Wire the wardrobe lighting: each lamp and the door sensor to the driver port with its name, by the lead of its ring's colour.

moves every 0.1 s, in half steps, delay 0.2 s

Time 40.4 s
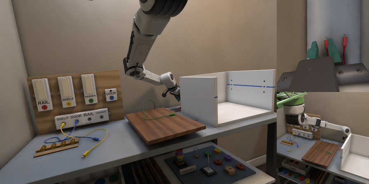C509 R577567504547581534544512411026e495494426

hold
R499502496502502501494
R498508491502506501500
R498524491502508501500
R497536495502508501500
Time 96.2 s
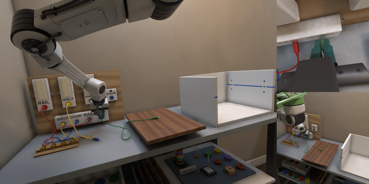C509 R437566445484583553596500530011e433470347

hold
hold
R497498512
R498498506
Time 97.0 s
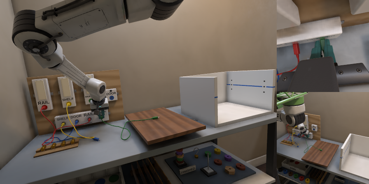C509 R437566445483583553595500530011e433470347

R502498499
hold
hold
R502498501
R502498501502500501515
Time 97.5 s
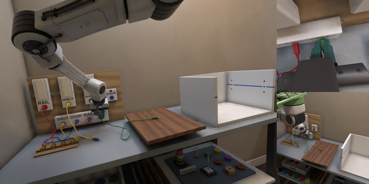C509 R437566445483582554596500530011e433471346

hold
hold
hold
hold
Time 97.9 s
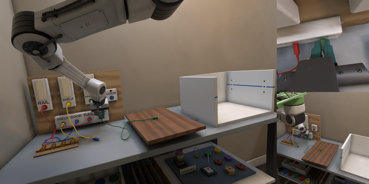C509 R437566445483582554595500530011e433472346

hold
hold
R500500500e504516491
Re513544474
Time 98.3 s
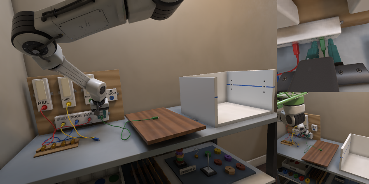C509 R437566445483582555596500530026e433471346

Re519560466
Re524566463
Re528566466
R500500500e531568469
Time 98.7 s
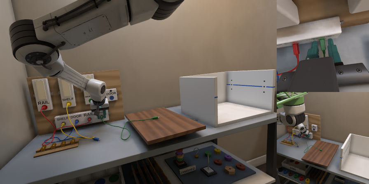C509 R437566445483582555596500530026e437482339

Re534566474
Re539568477
Re542568480
Re545568485
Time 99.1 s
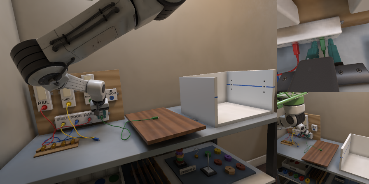C509 R437566445483582555596500529026e441492334

Re548566490
Re551564495
R501494498e540548496
R502488492e524526494
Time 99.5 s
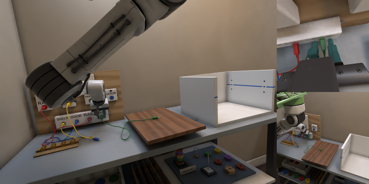C509 R437566445483582555596500529026e451506331

R507472483498504499500e506502485
R512458472496508499500e492484475
R519448460492516498500
R528444449486528496500
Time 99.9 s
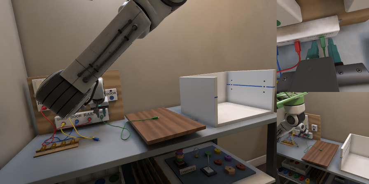C509 R438562443484582554596500528026e457513329

R533448445480540497500
R534458443476548498500
R534468443473554499500
R533474445475556502500
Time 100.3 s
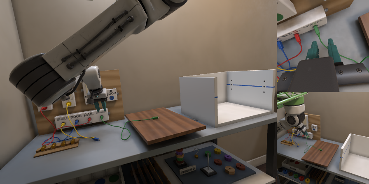C509 R444551432497588547600501506026e451503322

R531478444476558504500
R529482444480560507500
R525484445484560506500
R523486444486560505500e487456488
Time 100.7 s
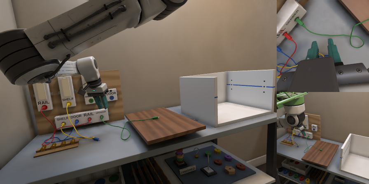C509 R450546420510595529594501466026e444491321

R519488445493560504500e493460480
R515494444498560501500e499468471
R511500443501560498500
R504506445501560496500
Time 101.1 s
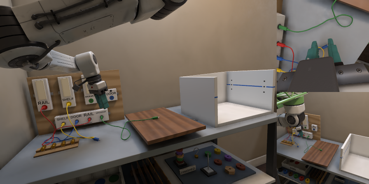C509 R455543409516597516570500429026e442482318

R496514451502560492500
R488522460503560488500
R480530474504560485500
R472536488502560484500
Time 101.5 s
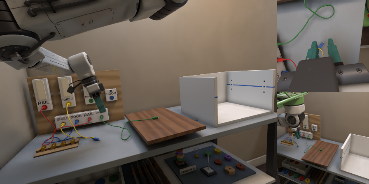C509 R455546397527596508528499404026e444479311

R466540503502560486500
R463542513500560485500
R462546517499556489500e476506583
R466550520498550493500
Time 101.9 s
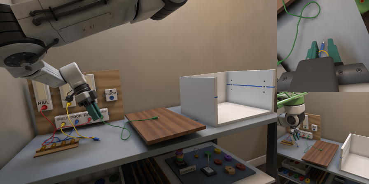C509 R448554397539592494485500401026e441482321

R471548515499540496500
R480542511501530498500
R488530505500516500500
R495518503499506502500
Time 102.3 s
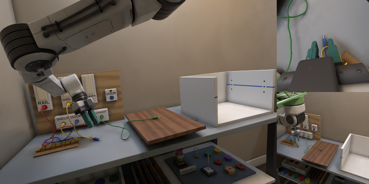C509 R442564400539590481457500410026e438485335

hold
hold
hold
R505508497
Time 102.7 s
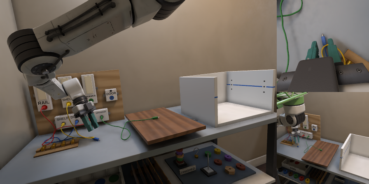C509 R441566400538590480454500411026e438485337

R510518494502496501500
R515530491502494501500
R515536491502494501500
R509536496
R501532498e504510507
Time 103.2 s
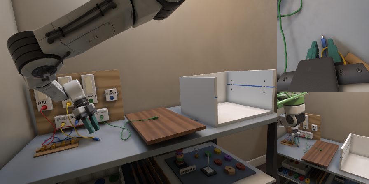C509 R443571399538591482456500410026e440489335

R493524502
R493518504
R493514504
R493508504
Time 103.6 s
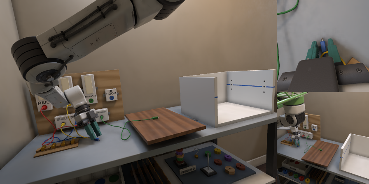C509 R443577399538591482457501410026e441491337

R495504503
hold
hold
hold
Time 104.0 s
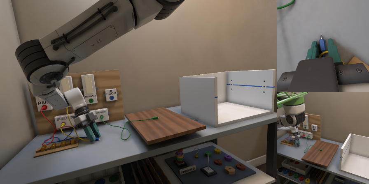C509 R442579400538591483457501410026e441492338

R499498502498502499500
R497498503498504499474
hold
R499498502
hold
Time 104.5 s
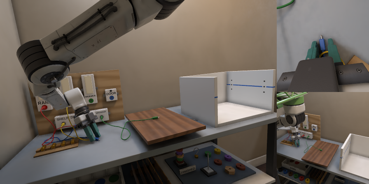C509 R442579400538590481456500410026e441492339

hold
hold
hold
hold
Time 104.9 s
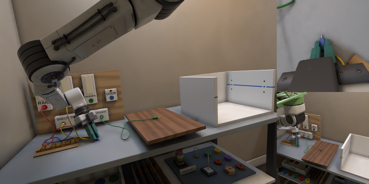C509 R442579400538590481456500410011e441492339

hold
R501494498
R502484501
R503462503
R504442507500498500500
R510426515500492500500
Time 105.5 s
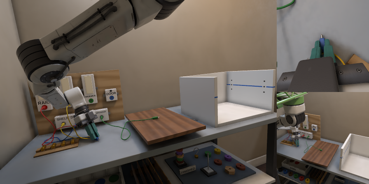C509 R442577400538590481456500410011e440491339

R517420521500482500500e487466488
R521428528498468499500e491474485
R522440533498456499500e498488483
R522458533501446498500e504500476
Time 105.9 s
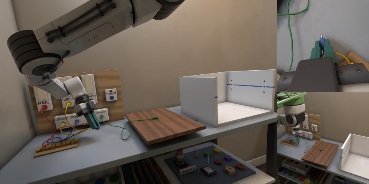C509 R444563403539591484462500408011e438485336

R521470530501440498500
R519476530500438500500
R518478532500438500500
R517482531500438500500
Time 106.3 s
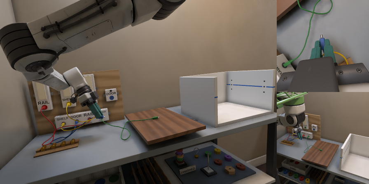C509 R448554410543590498498499400011e439484331

R515482529500438500500e512510472
R515484529500440500500e509504473
R515484529502438501500e511506476
R513486528500438500500e509508480
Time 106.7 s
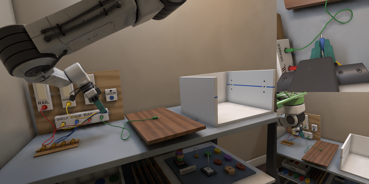C509 R452549417538591519547499412011e442487324

R514484526500438500500e508506486
R513486528500438500500e504504491
R511484528500438500500
R511484528500438500500
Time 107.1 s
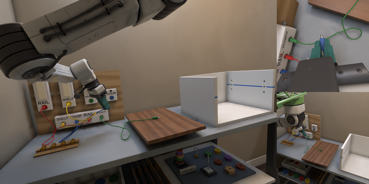C509 R455546423525591534580500440011e443488321

R511484530500438500500
R510484532501438498500
R510484532501438498500
R509484536500442500500
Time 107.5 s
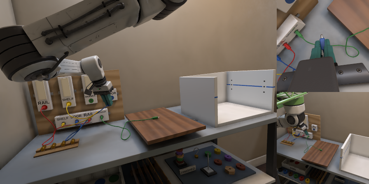C509 R457543428510591541597500476011e443489322

R506486539500448500500
R504490538500460500500
R501492533500472500500
R500494525500484500500
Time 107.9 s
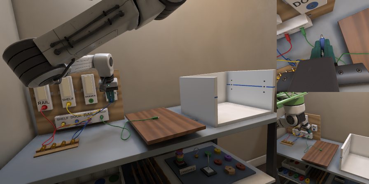C509 R459540437492590542598499521011e443494334

R498498514
R498498506
hold
hold
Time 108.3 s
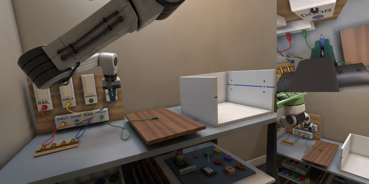C509 R458539441488591541595500530011e442495339

hold
R497500512498500499500
R491500525
R489498534
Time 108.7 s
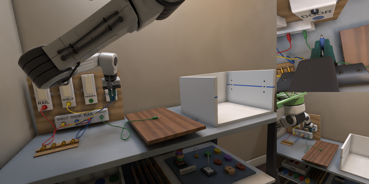C509 R458539442488591541595500530011e442495339

R488498538e493488535
R491498533
R494500523
R493500517
